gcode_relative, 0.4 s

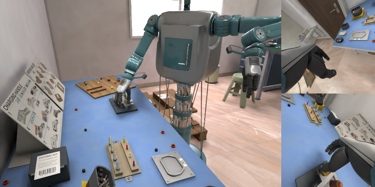R 528 -66 72, 0 0 -100, 100 9 0, 48, tips 18 14 125, 24 77 125, 6 78 126. L 378 499 248, 0 0 -100, -87 -50 0, 26, tips 15 -18 124, 15 -75 125, 7 -43 74. Base. Camera 1182 685 554, -67 -63 -39, -68 73 -2

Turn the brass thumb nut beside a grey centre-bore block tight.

T1 G91 G1 X6.0 Y-19.1 Z0.0 A-0.3 B-0.1 C-0.1 S44.2
T1 M100 (thumb) -2.9 1.7 -0.8
